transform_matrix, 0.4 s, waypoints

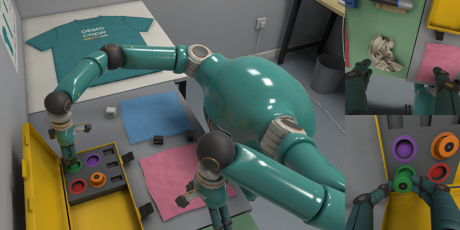R 651 -151 859, 8 -1 -100, 14 99 0, 31, tips 0 -25 145, 12 24 146, -12 23 146. L 415 312 1012, 0 0 -100, 0 -100 0, 126, tips 0 75 145, 12 -74 147, -12 -74 147. Base. Camera 657 591 1689, -34 -63 -70, -88 48 0
right matrix: -0.987 0.144 0.075 0.651 0.144 0.990 -0.006 -0.151 -0.076 0.005 -0.997 0.859; gripper: 0.031; thumb: 0.000 -0.025 0.145; index: 0.012 0.024 0.146; middle: -0.012 0.023 0.146
left matrix: 1.000 0.000 -0.001 0.415 0.000 -1.000 0.000 0.312 -0.001 0.000 -1.000 1.012; gripper: 0.126; thumb: 0.000 0.075 0.145; index: 0.012 -0.074 0.147; middle: -0.012 -0.074 0.147
base: 0.000 0.000 0.000

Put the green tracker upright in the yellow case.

right matrix: -0.985 0.151 0.079 0.653 0.151 0.988 -0.007 -0.144 -0.079 0.005 -0.997 0.854; gripper: 0.017; thumb: 0.000 -0.010 0.140; index: 0.012 0.012 0.143; middle: -0.012 0.012 0.143
left matrix: 1.000 0.000 0.000 0.415 0.000 -1.000 0.000 0.312 0.000 0.000 -1.000 1.012
